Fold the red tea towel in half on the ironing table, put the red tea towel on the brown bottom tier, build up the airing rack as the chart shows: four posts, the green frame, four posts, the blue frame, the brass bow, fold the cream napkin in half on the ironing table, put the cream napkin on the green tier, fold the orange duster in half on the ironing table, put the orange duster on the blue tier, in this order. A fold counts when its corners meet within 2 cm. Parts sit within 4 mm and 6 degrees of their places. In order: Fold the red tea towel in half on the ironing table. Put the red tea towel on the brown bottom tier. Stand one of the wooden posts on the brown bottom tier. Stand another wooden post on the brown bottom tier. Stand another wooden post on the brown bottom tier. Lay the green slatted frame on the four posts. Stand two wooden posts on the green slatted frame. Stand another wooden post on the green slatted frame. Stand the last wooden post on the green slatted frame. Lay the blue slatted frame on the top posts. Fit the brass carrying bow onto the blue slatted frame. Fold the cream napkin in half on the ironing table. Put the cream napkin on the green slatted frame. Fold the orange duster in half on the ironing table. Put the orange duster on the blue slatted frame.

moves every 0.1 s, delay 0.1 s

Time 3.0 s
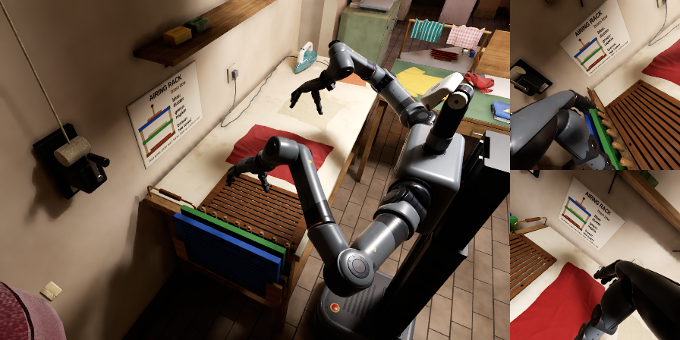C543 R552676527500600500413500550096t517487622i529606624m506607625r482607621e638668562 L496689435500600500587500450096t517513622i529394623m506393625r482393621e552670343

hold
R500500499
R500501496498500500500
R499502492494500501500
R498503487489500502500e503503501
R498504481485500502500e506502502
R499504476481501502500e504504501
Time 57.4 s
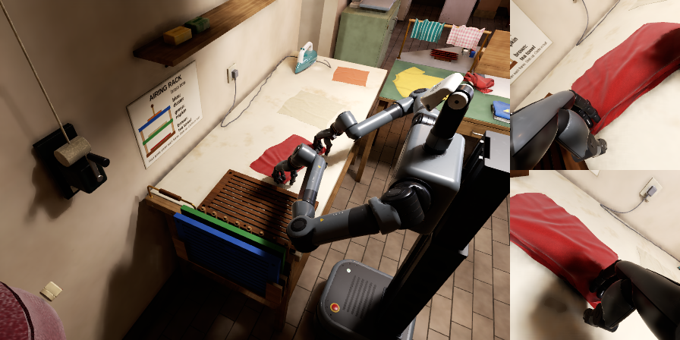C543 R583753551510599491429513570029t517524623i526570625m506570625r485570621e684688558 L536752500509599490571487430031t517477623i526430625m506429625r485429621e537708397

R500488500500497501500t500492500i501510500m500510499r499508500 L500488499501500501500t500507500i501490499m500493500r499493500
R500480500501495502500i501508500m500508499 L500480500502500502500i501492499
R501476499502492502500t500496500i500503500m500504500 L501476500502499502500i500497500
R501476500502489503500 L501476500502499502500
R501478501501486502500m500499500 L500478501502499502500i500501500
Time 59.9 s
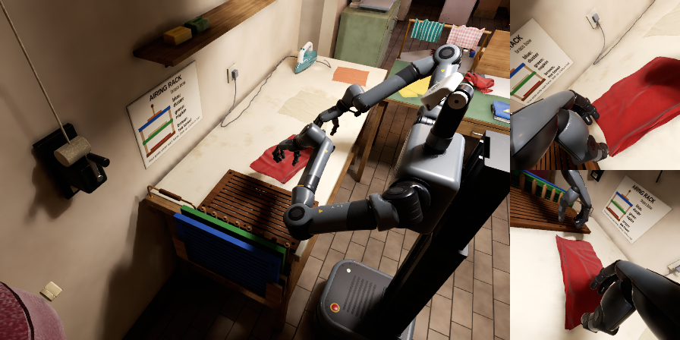C543 R584729554500600500400500499044t517517623i526577625m506578625r485577621e684635544 L536729507500600500575500434044t517483623i526423625m506423625r485423621e534701403

R504515499500503501500t500505500i500497500m500498500 L501515496501502501500t500501500e501504492
R505516499500503501500t500498500i500499500m500499500 L502517496501502501500e501504491
R504517499500502501500i500501500 L502517496501502501500
R503517500500502502500i500501500 L502517497501502501500
R503517500500502502500m500501500 L501517498501502501500
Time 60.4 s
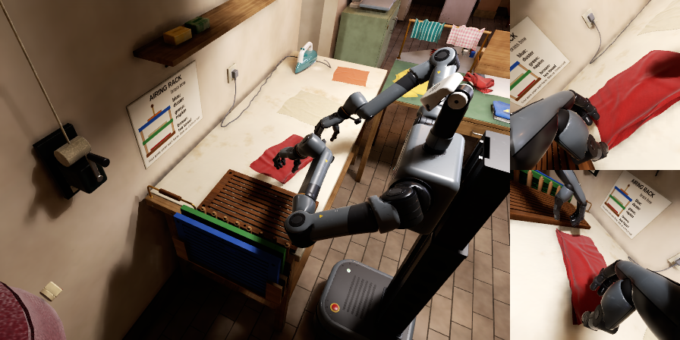C543 R586738553498600500400498504041t517518623i526576625m506575624r485576621e686641548 L537738505498600502572503431042t517482623i526424625m506424625r485423621e536705398

R501517499500502501500 L500517498501502501500
R501518499500503501500 L500518498
R500517500 L500517499500501500500
R500517500 L501516500
R501516500 L501515499
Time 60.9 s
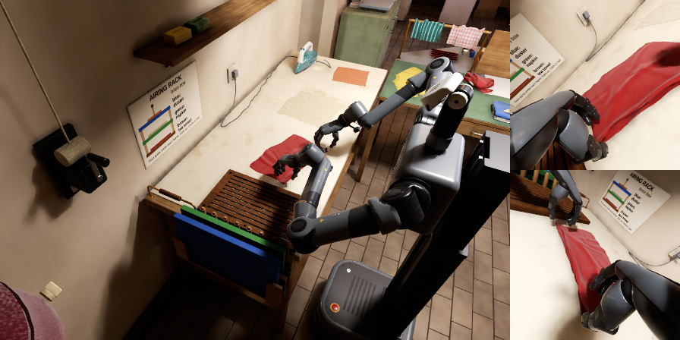C543 R586747553496600500400496508042t517517623i526576625m506576625r485576621e688651552 L537747504497600503570504429042t517483623i526424625m506424625r485423621e537708396

R500514500 L500512500
R499509500 L499509500
R500506500 L500507499
hold
R500501500 L500501500
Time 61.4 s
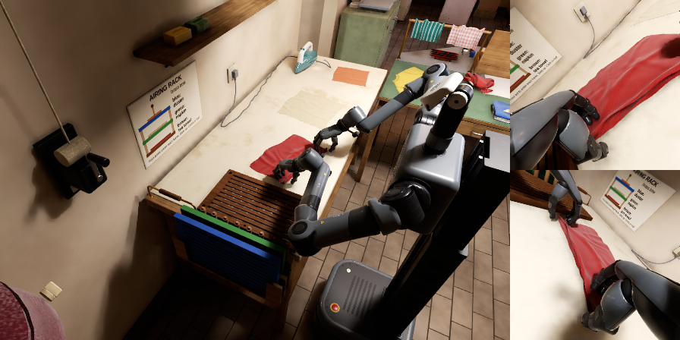C543 R587753553496600500400496508042t517517623i526576625m506576625r485576621e689658554 L537752504497600503570504429042t517483623i526424625m506424625r485423621e539711395

hold
hold
hold
R500501500 L500501500
R500502500 L500502500
R500503500 L500503500
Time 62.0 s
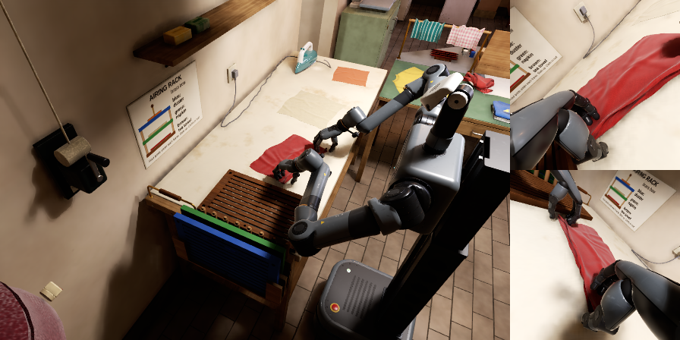C543 R587753553496600500400496508042t517517623i526576625m506576625r485576621e689659554 L537753504497600503570504429042t517483623i526424625m506424625r485423621e539711395

R500503500 L500503500
R500502500 L500503500
R500503500
R500503500 L500504500
hold
hold
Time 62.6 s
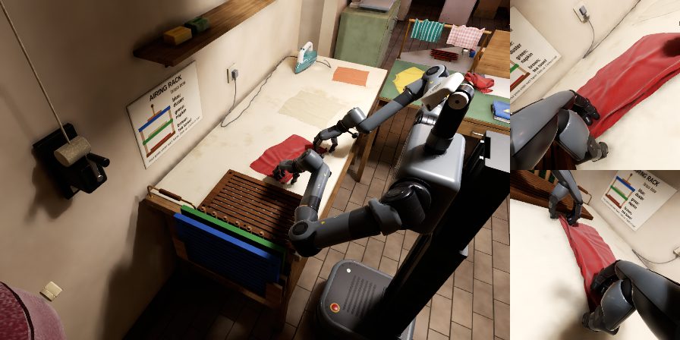C543 R587754553496600500400496507041t516518623i526576625m506576625r485576621e689660555 L537753504498600503570504429042t517482623i526424625m506424625r485423621e539711395

Rt501499501 L500503500500500501500
hold
hold
Lt500500501
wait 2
R499503501500500500500t501498500 L499504500500500499500
R499503501500500499500 L499504500499500498500
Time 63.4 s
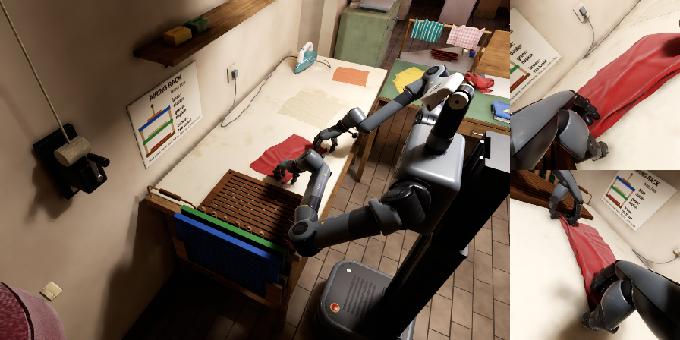C543 R587754553496600500400496507041t516518624i526576625m506576625r485576621e689660555 L537753504497600503570504429042t517482624i526424625m506424625r485423621e539711395

R499503500500500498500 L499504500498500499500
R500502500 L500503500t500501500
Rt501498500
hold
hold
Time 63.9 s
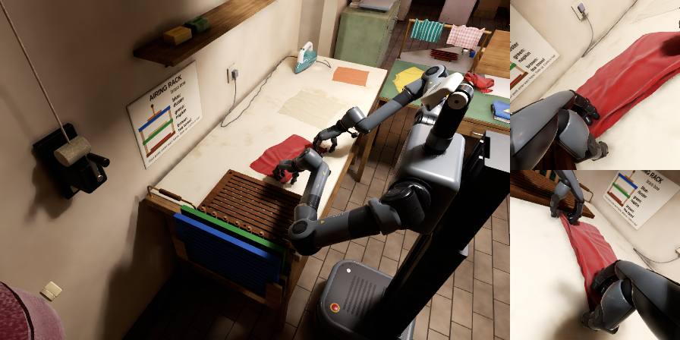C543 R587754553499600501400498507042t517518623i526576625m506576625r485576621e689661555 L537753504499600501570502429042t517482624i526424625m506424625r485423621e539711396

R499502500t500504500i500495500m500495500r500495500 L499503500t500494500i500505500m500505500r501506500
R498502500 L498503501
R497502500i500495500m500495500r500495500 L498503502m500505500r501506499
R495502501500500501500t500505500i500495500m500495500r500495500 L497503503t500493499i500505500m500505500r501506499
R495502501i500495500m500495500r500495500 L496503503501500501500t501493499m500505500r501506500
R495502501t500505500i500495500m500495500r500495500 L496503502i500505500m500505500
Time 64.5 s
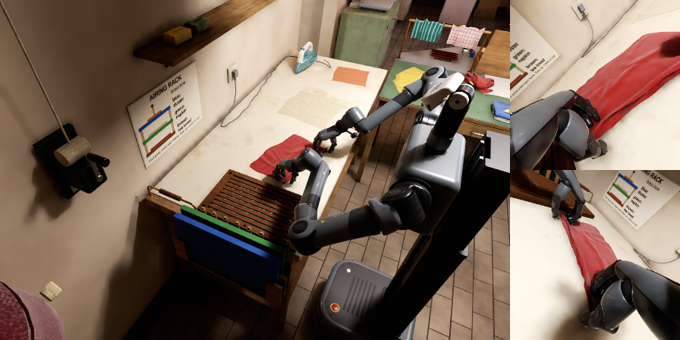C543 R586754553498600501400498507034t517519624i526569625m506570625r485569621e688662555 L536753505498600501570502429031t516478624i526430625m506431625r485432621e539711397

R495502501499501501500t500506500i500495500m500495500r500495500 L497503502t500495500i500505500m500505500r500505500
R496502501t500506500i500495500m500495500r500495500 L496503502i500505500m500505500r500505500
R496502501500500501500t501506500i500495500m500495500r500495500 L496503503t500495500i500505500m500505500r500505500
R495502502t501507500i499495500m500495500r500495500 L496503503t500494500i500505500m500505500r500505500
R495503502500500501500t501507500i499495500m500495500r500495500 L496503502501500501500t501493500i500505500m500505500r500505500
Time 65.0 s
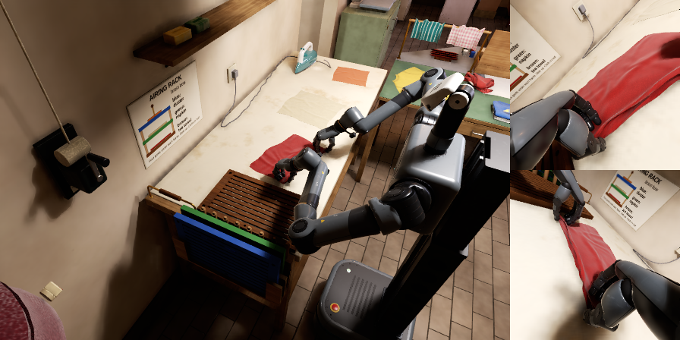C543 R584754553497600500400497507023t516523624i525563625m506563625r486562621e688664556 L535753506498600502570503429021t516474624i525437625m506437625r486438621e539711397

R495503501t500507500i499494500m500495500r500495500 L496503502t501493500i500505500m500505500r500505500
R495503501500500501500t500509499i499494500m500495500r500495500 L496504502t500493500i500505500m500505500r500505500
R495502501500500502500t500509499i499494500m500495500r500495500 L496504503t500492499i500505500m500506500r500506500
R495503502t501509499i499494500m500495500r500495500 L496504503t500492499i499505500m500506500r501506500
R495503501t500507500i499494499m500495500r500495500 L496504503501500501500t500491499i499506500m500506500r501506500
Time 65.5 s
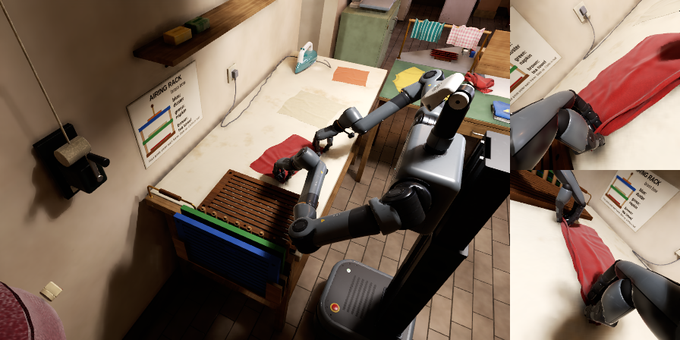C543 R582754553496600501400496507008t516531624i524555625m506555625r487555621e688666557 L534753508497600503570504429007t516468625i524444625m506445625r487446621e539711398

Rt500506500i500494499m500495500r500495500 Li499506500m500506500
R498503501t500507500m500495500r500495500 Lt501494500i499506499
R498503501t501509499 Lt501492498m500502499
Rt501510499 Lt502480493i499511496m500506497
R499503501t501511497i500497499m500497499 Lt504470487i499518492m500509495
